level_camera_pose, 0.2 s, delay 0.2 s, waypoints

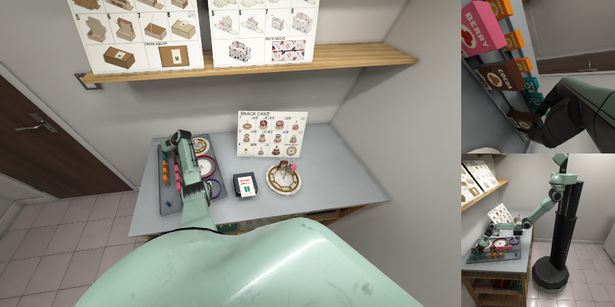R -373 766 657, -7 76 65, -97 9 -22, 5, tips 20 39 149, 21 74 151, 8 52 90, -14 48 80. Base. Head -43 52. Camera 1641, 0 79 62, 100 0 0
R407692414493576565403509478005t500500500i500500500m500500500r500500500 B500500500 E500500

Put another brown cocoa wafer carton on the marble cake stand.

R407692414493576565403509478000t501506497i500494497m500500498r500500498 B500500499
